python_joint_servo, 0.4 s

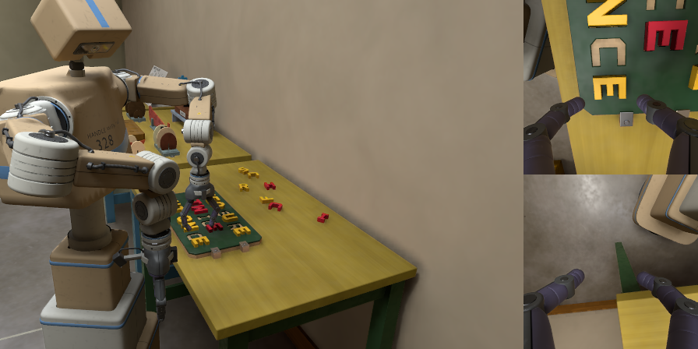R joints 103 61 -116 116 -74 -2 34, 320 -387 102, 0 0 -100, -33 94 0, 59, tips 0 -38 146, 0 37 146. L joints 93 -5 -111 89 -70 2 33, 339 48 67, 0 2 -100, 87 49 1, 58, tips 0 38 146, 0 -37 146. Torso joints 589. Base. Camera 533 -1136 701, -1 93 -36, 100 3 5
right.servo_j([1.793, 1.068, -2.026, 2.030, -1.285, -0.027, 0.599])
right.gripper.move(0.059)
right.move_thumb(0.000, -0.038, 0.146)
right.move_index(0.000, 0.037, 0.146)
left.servo_j([1.616, -0.081, -1.940, 1.547, -1.218, 0.041, 0.575])
left.gripper.move(0.058)
left.move_thumb(0.000, 0.038, 0.146)
left.move_index(0.000, -0.037, 0.146)
torso.move(0.589)
base.move(0.000, 0.000, 0.000)

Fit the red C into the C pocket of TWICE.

right.servo_j([1.795, 1.067, -2.025, 2.036, -1.288, -0.027, 0.605])
right.move_index(0.000, 0.038, 0.146)
left.servo_j([1.619, -0.079, -1.942, 1.553, -1.214, 0.042, 0.577])
base.move(-0.001, 0.004, -0.016)
